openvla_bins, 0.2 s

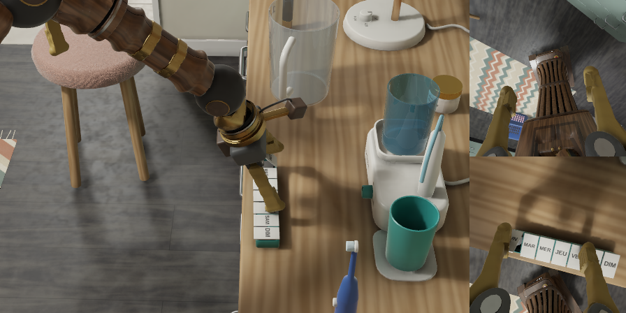R 62 29 1238, 39 58 71, -2 78 -62, 100. L -301 -193 1196, 1 73 68, 68 49 -54, 100. Camera 907, -1 -73 -68

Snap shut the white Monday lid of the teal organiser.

126 130 132 114 121 119 255 128 128 128 128 128 128 255
